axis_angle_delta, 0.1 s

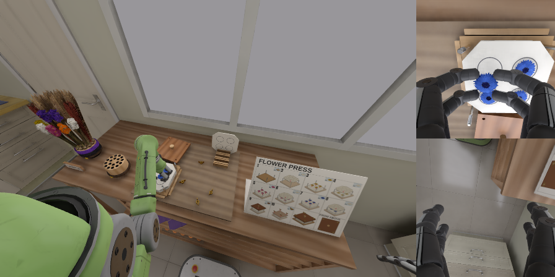R 237 -552 153, 0 0 -100, 98 22 0, 126, tips 18 -74 147, 18 74 147, -18 74 147, -18 -74 147. L 423 361 86, 0 -1 -100, 3 100 -1, 18, tips 18 18 130, 18 -17 131, -18 -17 131, -18 18 130. Base. Camera 112 21 752, 69 18 -70, 25 -97 0

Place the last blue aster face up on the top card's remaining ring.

right position: 0.0 0.0 0.0; index: 0.0 0.0 0.0; middle: 0.0 0.0 0.0; ring: 0.0 0.0 0.0
left position: -0.8 0.7 -0.2; rotation: -0.01 0.11 0.99 1.4; gripper: 1.7; thumb: 0.0 0.0 0.0; index: 0.0 0.0 0.0; middle: 0.0 0.1 -0.1; ring: 0.0 -0.1 0.0
base: 0.0 0.0 0.0
